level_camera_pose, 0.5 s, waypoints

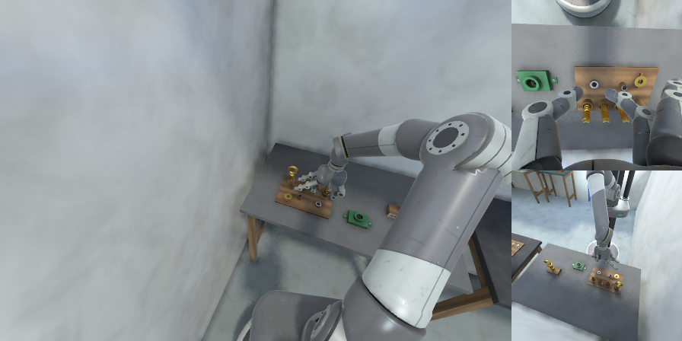R 302 748 557, -4 100 1, -91 -4 40, 38, tips 0 -36 176, 30 120 161, 0 25 177, -30 120 161. Base. Camera 906, 0 73 68, 100 0 0
R575687389496600501409496540038t500500500i500500500m500500500r500500500 B500500500

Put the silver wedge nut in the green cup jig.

R561700404495600502411495546033t500506500i500504495m500502501r500504495
